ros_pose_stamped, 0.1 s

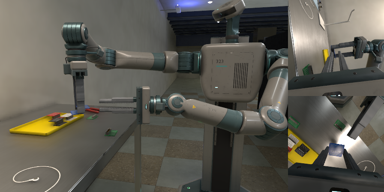R 611 -554 113, 0 0 -100, 74 68 0, 59. L 595 -468 124, 33 -94 0, 0 0 100, 19. Camera 1214 -125 274, -94 -29 -17, -29 96 0
right_pose: {position: {x: 0.6108, y: -0.5542, z: 0.1127}, orientation: {x: -0.403, y: -0.915, z: 0.000, w: 0.001}}
right_gripper: {position: 0.0589}
left_pose: {position: {x: 0.5954, y: -0.4678, z: 0.1238}, orientation: {x: 0.696, y: 0.120, z: 0.117, w: 0.698}}
left_gripper: {position: 0.0195}

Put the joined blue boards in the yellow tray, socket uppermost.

right_pose: {position: {x: 0.6077, y: -0.5891, z: 0.1031}, orientation: {x: -0.174, y: -0.985, z: 0.003, w: -0.001}}
right_gripper: {position: 0.0499}
left_pose: {position: {x: 0.5954, y: -0.4676, z: 0.1237}, orientation: {x: 0.695, y: 0.120, z: 0.117, w: 0.699}}
